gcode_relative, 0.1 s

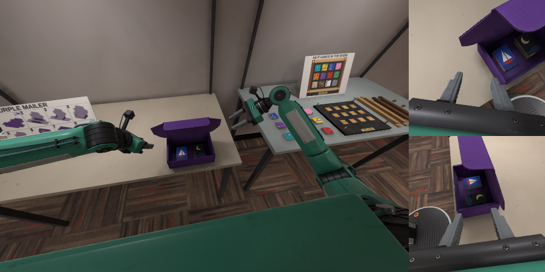R 557 -222 1007, 9 76 -64, 100 -6 6, 50. L 529 179 974, 49 -26 -83, -62 -77 -12, 50. Base. Camera 131 -14 1450, 63 -11 -76, -17 -99 0

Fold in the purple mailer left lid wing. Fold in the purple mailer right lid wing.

T1 G91 G1 X7.9 Y3.3 Z2.8 A-3.7 B-1.1 C0.0 S49.9
T2 G91 G1 X2.0 Y6.8 Z7.7 A0.6 B-0.1 C-3.9 S50.3
